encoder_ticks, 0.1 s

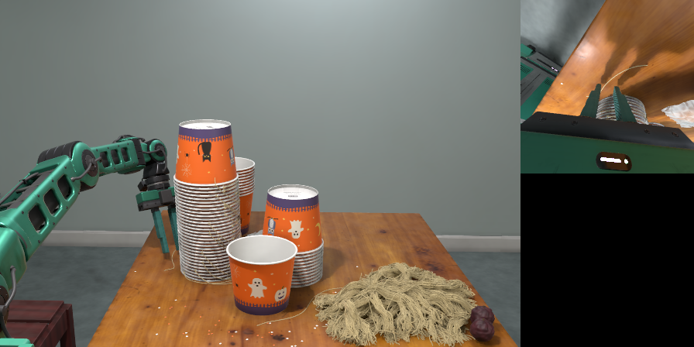R joints 1 73 -19 33 24 93 -69, 996 -245 31, -35 -24 -91, 57 -82 0, 30. Camera -474 -516 663, 96 2 -27, 2 -100 1
2057,2881,1830,2425,2324,3102,1265,30

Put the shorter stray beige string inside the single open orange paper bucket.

2058,2879,1831,2429,2324,3100,1264,30
